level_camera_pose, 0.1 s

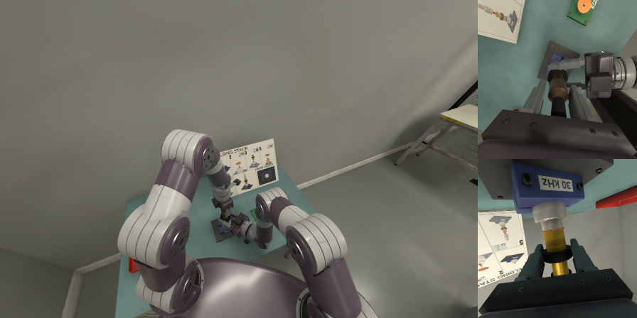R -71 771 367, -79 25 56, -58 0 -82, 51. L -67 698 366, 1 100 0, 56 0 -83, 45. Base. Camera 891, 0 70 71, 100 0 0
R482693342421525556442500418051 L483674341501600500556500417045 B500500500

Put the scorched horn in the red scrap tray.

R482693342421525556442500418041 L483674341501600500521500402045
